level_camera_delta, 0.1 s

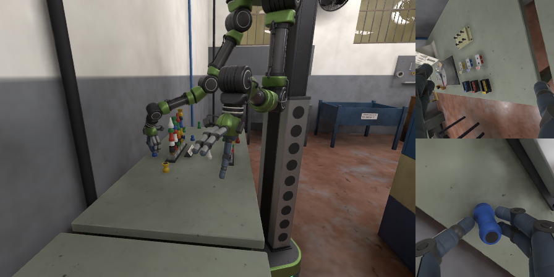R -318 424 1156, 11 99 -10, 71 -16 -68, 26, tips 0 -22 145, 12 21 147, -12 22 147. L 13 220 501, -41 70 -59, 40 72 57, 126, tips 0 75 145, 12 -74 147, -12 -74 147. Base. Camera 462, 0 29 96, 100 0 0

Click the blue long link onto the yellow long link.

R500507500500500500491t500505500i500495500m500495500 L500500500500500500500 B500500500
